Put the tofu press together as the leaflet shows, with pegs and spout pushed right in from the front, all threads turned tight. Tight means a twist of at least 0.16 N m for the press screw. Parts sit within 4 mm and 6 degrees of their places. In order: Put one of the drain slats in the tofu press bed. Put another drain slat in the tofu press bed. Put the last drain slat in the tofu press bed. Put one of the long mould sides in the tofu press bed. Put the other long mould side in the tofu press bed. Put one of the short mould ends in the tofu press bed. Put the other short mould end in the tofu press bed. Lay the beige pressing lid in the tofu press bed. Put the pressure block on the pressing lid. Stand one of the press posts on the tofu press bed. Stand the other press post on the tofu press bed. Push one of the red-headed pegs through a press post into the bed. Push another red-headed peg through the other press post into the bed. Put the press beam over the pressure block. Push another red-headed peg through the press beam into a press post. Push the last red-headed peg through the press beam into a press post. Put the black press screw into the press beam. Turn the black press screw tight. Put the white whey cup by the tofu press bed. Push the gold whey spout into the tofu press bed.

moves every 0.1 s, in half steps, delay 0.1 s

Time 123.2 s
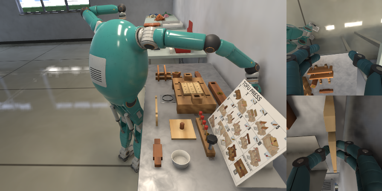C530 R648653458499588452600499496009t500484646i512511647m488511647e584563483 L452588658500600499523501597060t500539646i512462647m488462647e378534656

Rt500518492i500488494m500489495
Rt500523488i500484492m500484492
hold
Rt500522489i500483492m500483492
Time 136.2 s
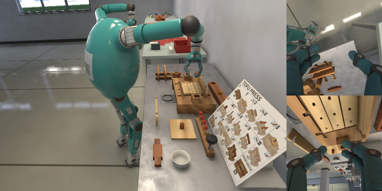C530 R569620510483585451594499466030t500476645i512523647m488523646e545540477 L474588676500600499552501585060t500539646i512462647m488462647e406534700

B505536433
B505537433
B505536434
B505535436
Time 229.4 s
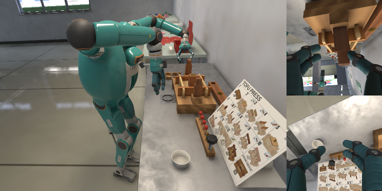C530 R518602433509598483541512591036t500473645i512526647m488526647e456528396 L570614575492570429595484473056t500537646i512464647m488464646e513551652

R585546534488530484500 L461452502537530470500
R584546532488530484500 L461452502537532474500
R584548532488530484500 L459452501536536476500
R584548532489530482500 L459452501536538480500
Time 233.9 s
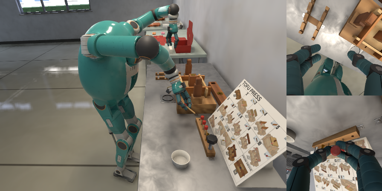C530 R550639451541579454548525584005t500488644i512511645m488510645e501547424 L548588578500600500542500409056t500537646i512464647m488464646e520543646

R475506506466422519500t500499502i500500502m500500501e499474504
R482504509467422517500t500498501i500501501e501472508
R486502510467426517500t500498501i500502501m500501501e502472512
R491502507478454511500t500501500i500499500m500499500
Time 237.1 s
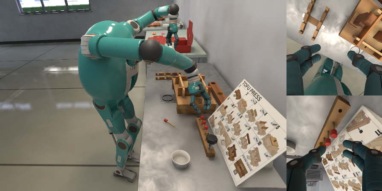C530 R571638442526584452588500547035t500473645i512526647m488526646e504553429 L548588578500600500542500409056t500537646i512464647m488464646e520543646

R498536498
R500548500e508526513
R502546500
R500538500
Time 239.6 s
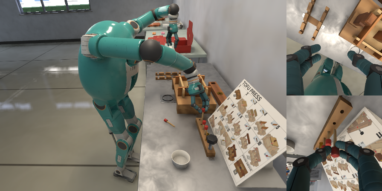C530 R571633442527583451584504554009t500486645i512510645m488515646e503546428 L548587578500600500542500409056t500537646i512464647m488464646e520543646

R490394500477450518500e478422488
R492392501474446520500e473422489
R492394501472442522500e469424491
R489400504468436523500e465426492
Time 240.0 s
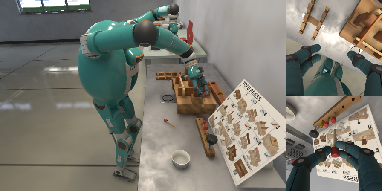C530 R569609442535578448556527578009t500486645i512510645m488515646e497529426 L548588578500600500542500409056t500537646i512464647m488464646e520543646

R488404508465430525500e461430491
R486422512463428526500e463442492
R486442514461426526500e466452494
R485458518459426526500
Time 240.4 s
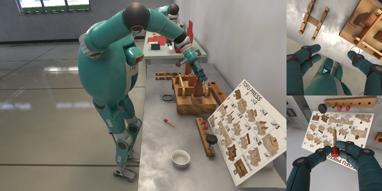C530 R566590444548572450503555583009t500486645i512510645m488515646e489516424 L548588578500600500542500409056t500537646i512464647m488464646e520543646

R484468522458426523500
R482482525456428523500
R479492529454428521500e480474501
R478506533454428519500e484478501
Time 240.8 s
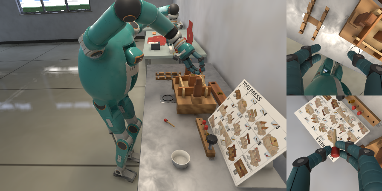C530 R563584449561567457453573549009t500486645i512510645m488515646e484510423 L548588578500600500542500409056t500537646i512464647m488464646e520543646

R476518537455428517500e488486500
R473530538453428514500e497496504
R471540542452428510500e505498507
R468558545450428508500
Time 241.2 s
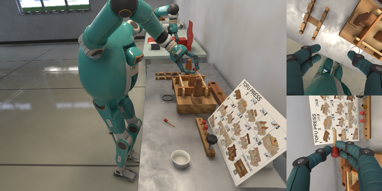C530 R558589458573562471433573488009t500486645i512510645m488515646e483508424 L548587578500600500542500409056t500537646i512464647m488464646e520543646

R466568547450432506500
R466580543453438502500
R469592539460446499500
R471598538464452496500
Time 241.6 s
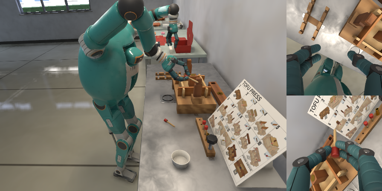C530 R551605468581557487450555433009t500486645i512510645m488515646e493516429 L548588578500600500542500409056t500537646i512464647m488464646e520543646

R472598536466456494500
R474598532468460495500e547604510
R477598531472462495500e529624483
R479596527475466494500e512628474
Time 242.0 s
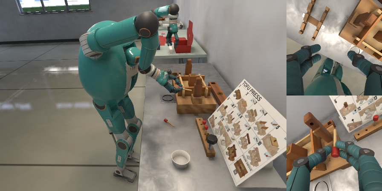C530 R545627476585553501478536409009t500486645i512510645m488515646e504539431 L548587578500600500542500409056t500537646i512464647m488464646e520543646

R484586524477470494500e500616474
R505554517485478495500e490574476
R523532508492488499500e489542480
R522512502e494514489
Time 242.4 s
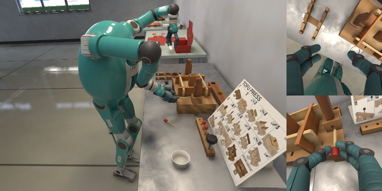C530 R544642481586551510497523403009t500486645i512510645m488515646e503557426 L548588578500600500542500409056t500537646i512464647m488464646e520543646

Re499504496
hold
hold
R502498500
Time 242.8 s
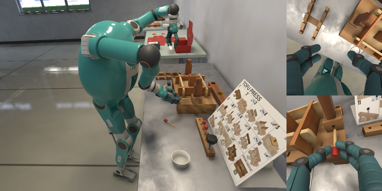C530 R545643481585551510498522402009t500486645i512510645m488515646e503557426 L548588578500600500542500409056t500537646i512464647m488464646e520543646

R504502501498500498500
R508504503
R510504504498500498500
R509504506501500496500
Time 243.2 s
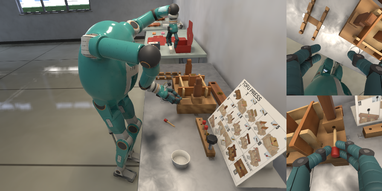C530 R547644482586550509499521402009t500486645i512510645m488515646e503558427 L548588578500600500542500409056t500537646i512464647m488464646e520543646

R509504506
R510502502
R511500498498500500500
R508500499
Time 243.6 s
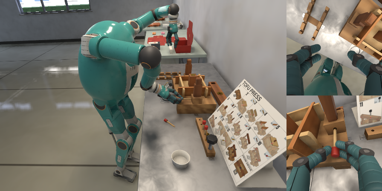C530 R549644482587549509499521402009t500486645i512510645m488515646e504559428 L548588578500600500542500409056t500537646i512464647m488464646e520543646

R506500501
R506500499
R506500499
R508500499
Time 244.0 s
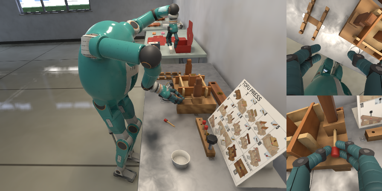C530 R551644482587549509499521402009t500486645i512510645m488515646e504559428 L548588578500600500542500409056t500537646i512464647m488464646e520543646

R510500500
R512500500
R512500500
R512500500
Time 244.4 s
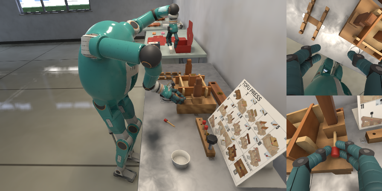C530 R553644482587549509499521402009t500486645i512510645m488515646e504558428 L548588578500600500542500409056t500537646i512464647m488464646e520543646

R510500500
R510500500
R512500500
R512498500
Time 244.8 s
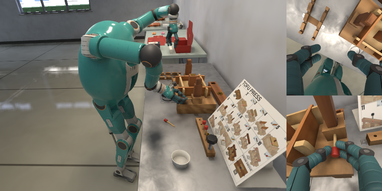C530 R555644482587549509499521402009t500486645i512510645m488515646e504558429 L548588578500600500542500409056t500537646i512464647m488464646e520543646

hold
R502500500
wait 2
Rt500503499i500498499
Rt500501500i500499500m500498500
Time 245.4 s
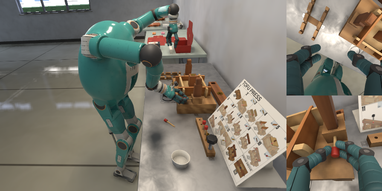C530 R556644482587549509499521402009t500486645i512510645m488515646e504558429 L548588578500600500542500409056t500537646i512464647m488464646e520543646

Rt500499500i500501500m500501500
Rt500498500i500502500m500502500
Rt500497500i500504500m500503500
Rt500496500i500505500m500504500
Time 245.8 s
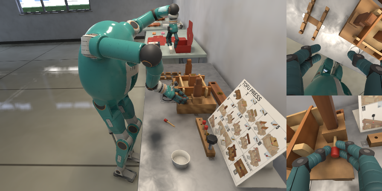C530 R556644482587549509499521402012t500485645i512511645m488517647e504558429 L548588578500600500542500409056t500537646i512464647m488464646e520543646

Rt500495500i500507501
Ri500506501
hold
Rt500499500
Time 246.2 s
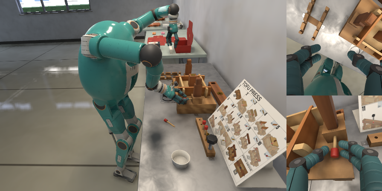C530 R556644482587549509499521402022t500480645i512518646m488520647e504558429 L548588578500600500542500409056t500537646i512464647m488464646e520543646

Rt500499500i500502501
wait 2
R486500500
R469500501t500498500i500502500m500503500
R467504492t500493500i500507500m500507500
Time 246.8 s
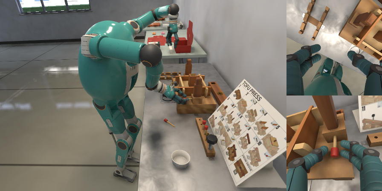C530 R554644482587549509499521402025t500478645i512520647m488520647e504558428 L548588578500600500542500409056t500537646i512464647m488464646e520543646

R473508481t500494500
R483516469m500506500e479514470
R492522462m500506501e470522459
R503522468m500510502e477518468
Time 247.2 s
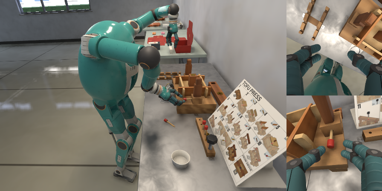C530 R550645478587548510500521402033t500472645i512527647m488518644e500560423 L548587578500600500542500409056t500537646i512464647m488464646e520543646

R513518480m500516504
R520514489m500522506
R528512492m500525507
R533498497m500507502
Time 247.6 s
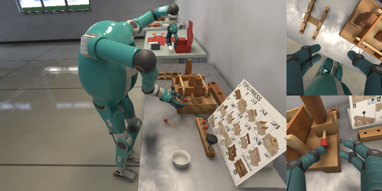C530 R552648475586549510499521402039t500472645i512527647m488528647e499561421 L548588578500600500542500409056t500537646i512464647m488464646e520543646

R537494494m500497500
R531498497m500494499
R532498493
R532498491
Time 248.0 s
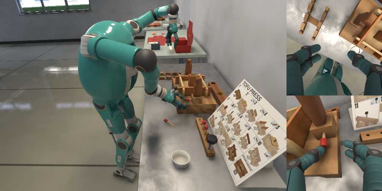C530 R555648476586550511501521402039t500472644i512527647m488529647e499560422 L547587578500600500542500409056t500537646i512464647m488464646e520543646

R532496491t500500502
Rm500499500
hold
Rt500499503
R522498491498506498500
